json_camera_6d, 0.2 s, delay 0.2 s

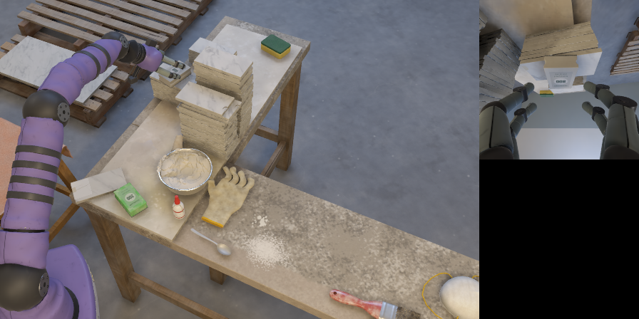R -220 -296 1643, 47 4 88, -75 -51 42, 77, tips 19 -46 147, 18 46 147, -18 46 147, -18 -46 147. Camera 1245, -1 -63 -78
{"arm": {"position": [-0.220, -0.296, 1.643], "rotation": [-0.464, 0.862, 0.204, -0.754, -0.506, 0.420], "gripper": 0.077, "thumb": [0.019, -0.046, 0.147], "index": [0.018, 0.046, 0.147], "middle": [-0.018, 0.046, 0.147], "ring": [-0.018, -0.046, 0.147]}}

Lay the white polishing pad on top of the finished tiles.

{"arm": {"position": [-0.234, -0.299, 1.574], "rotation": [-0.464, 0.863, 0.201, -0.754, -0.504, 0.420], "gripper": 0.087, "thumb": [0.019, -0.053, 0.147], "index": [0.018, 0.053, 0.147], "middle": [-0.018, 0.052, 0.147], "ring": [-0.018, -0.052, 0.147]}}
